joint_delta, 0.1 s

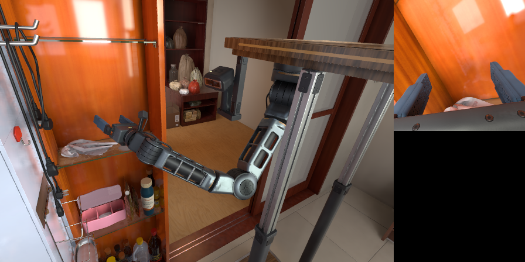R joints -112 38 40 93 -100 -43 -106, 560 645 1276, 91 37 20, 42 -86 -30, 94. Torso joints 495. Camera -186 720 1589, 76 -47 -45, -50 -86 5

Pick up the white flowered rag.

R501584540453528461385500
